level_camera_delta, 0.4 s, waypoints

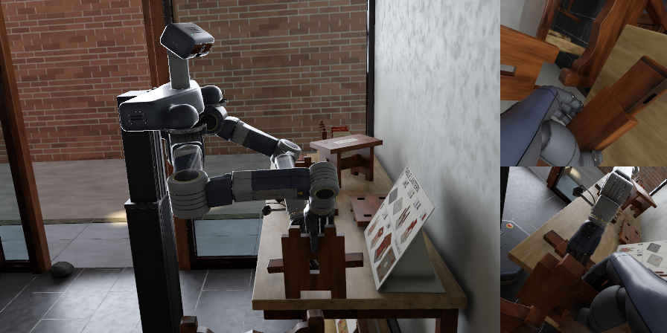R 130 545 1142, 0 100 0, 2 0 100, 17, tips 15 29 124, 20 62 126, 4 61 125, -12 59 121, -28 59 109. L 138 694 1330, 40 91 6, 26 -18 95, 53, tips 17 -13 124, 20 -81 125, 4 -81 125, -12 -81 121, -28 -77 109. Base. Camera 1565, -2 28 96, 100 6 0

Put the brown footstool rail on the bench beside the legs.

R500498500500500500485t498516495i500490497m501495498r501495498l500500500 L502484520518520478485t501453484i499528494m500516496r501507499l500500500 B500500500
